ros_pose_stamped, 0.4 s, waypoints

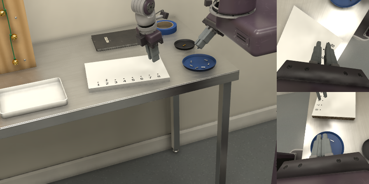R 400 119 90, -10 76 -64, 99 13 0, 4. L 392 310 85, 13 -18 -97, -97 -23 -8, 14. Camera -1006 836 855, 81 -26 -52, -34 -94 -6
right_pose: {position: {x: 0.3995, y: 0.1187, z: 0.0902}, orientation: {x: -0.598, y: -0.681, z: -0.279, w: 0.318}}
right_gripper: {position: 0.0041}
left_pose: {position: {x: 0.3918, y: 0.3101, z: 0.0850}, orientation: {x: 0.778, y: -0.618, z: 0.108, w: 0.032}}
left_gripper: {position: 0.0137}

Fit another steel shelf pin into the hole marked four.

right_pose: {position: {x: 0.3997, y: 0.1187, z: 0.0901}, orientation: {x: -0.598, y: -0.681, z: -0.278, w: 0.318}}
right_gripper: {position: 0.0049}
left_pose: {position: {x: 0.3904, y: 0.2161, z: 0.0782}, orientation: {x: 0.716, y: -0.615, z: 0.260, w: 0.202}}
